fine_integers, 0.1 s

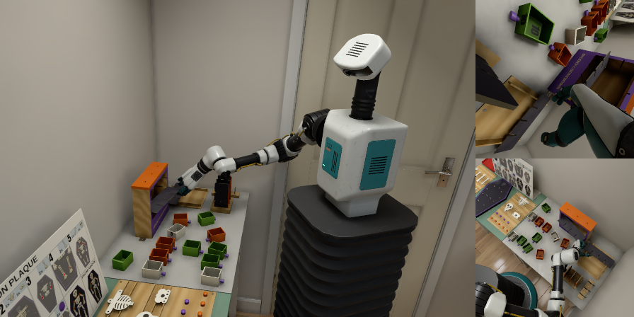R 424 -550 108, 28 -77 -57, 67 58 -46, 68, tips 15 5 124, 23 88 125, 6 88 125, -10 40 67, -21 39 59. Base. Camera 666 820 831, -31 -87 -39, -95 31 5
42375,-54975,10764,7311,22548,-9829,6810,1470,491,12447,2340,8818,12519,641,8783,12494,-989,3980,6671,-2128,3905,5925,0,0,0

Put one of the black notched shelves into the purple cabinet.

41857,-56262,9854,11074,22536,-8650,6814,1476,501,12450,2337,8837,12518,637,8801,12496,-993,4019,6693,-2108,3904,5930,-3,11,2
